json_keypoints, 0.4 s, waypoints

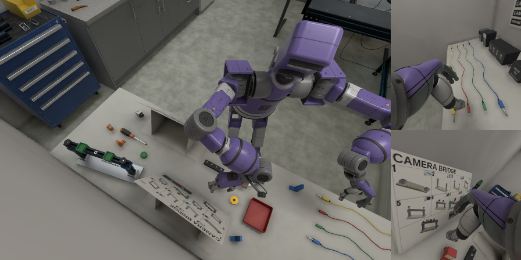R 463 -259 200, 8 -17 -98, -2 -99 17, 59, tips 15 10 124, 24 84 125, 7 84 125, -10 40 66. L 516 280 222, 31 -10 -95, -30 -95 0, 54, tips 15 -12 124, 24 -81 125, 6 -81 125, -10 -40 66. Base. Camera 680 -377 1063, -52 1 -85, 0 100 1
{"right": {"points": [454.0, -238.1, 318.3, 464.1, -219.6, 193.7, 462.8, -297.9, 207.3], "thumb": [14.9, 9.7, 124.2], "index": [23.6, 84.1, 125.4], "middle": [6.6, 84.2, 125.3], "ring": [-10.3, 40.2, 66.0]}, "left": {"points": [478.7, 292.5, 335.4, 504.5, 245.0, 222.0, 526.9, 315.5, 221.7], "thumb": [14.8, -12.1, 124.4], "index": [23.8, -81.0, 125.1], "middle": [5.9, -81.1, 125.0], "ring": [-9.7, -40.4, 65.7]}, "base": [0.0, 0.0, 0.000]}

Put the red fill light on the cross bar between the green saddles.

{"right": {"points": [430.6, -228.0, 297.6, 460.3, -215.7, 175.4, 422.3, -284.8, 185.0], "thumb": [15.0, 9.3, 124.2], "index": [23.6, 84.3, 125.4], "middle": [6.6, 84.3, 125.3], "ring": [-10.3, 40.2, 66.1]}, "left": {"points": [478.7, 292.6, 336.0, 504.6, 245.2, 222.7, 526.9, 315.3, 222.4], "thumb": [14.8, -12.4, 124.3], "index": [23.8, -80.8, 125.1], "middle": [6.0, -80.9, 125.0], "ring": [-9.7, -40.4, 65.8]}}
